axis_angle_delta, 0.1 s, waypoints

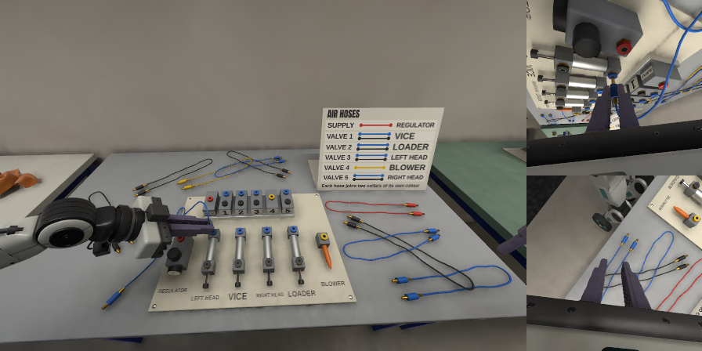R 271 -462 196, -17 30 -94, 87 50 0, 27. L 403 149 87, 37 -60 -70, 85 52 0, 12. Base. Head -1 44. Camera 152 -1 515, 72 -1 -69, -1 -100 0

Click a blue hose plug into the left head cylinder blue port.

right position: 0.0 0.0 0.0; rotation: 0.19 -0.95 -0.24 0.2
left position: 0.0 0.0 -0.6; rotation: 0.40 0.64 0.66 0.4; gripper: 0.0
base: 0.0 0.0 0.0
